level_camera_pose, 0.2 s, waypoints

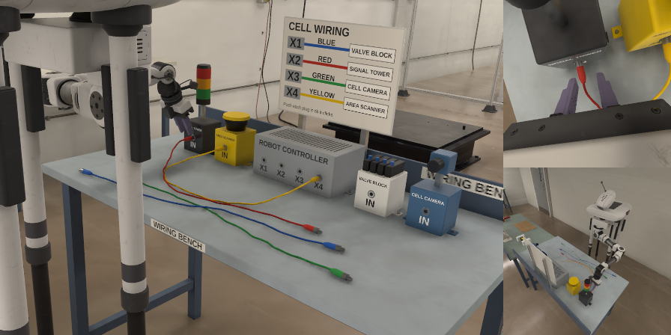R -200 492 1784, 30 90 32, 73 0 -69, 32. Base. Camera 584, 2 33 94, 100 -5 0
R450623696530590532573500431032 B500500500

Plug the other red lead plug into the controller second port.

R454619686533590528565500424032
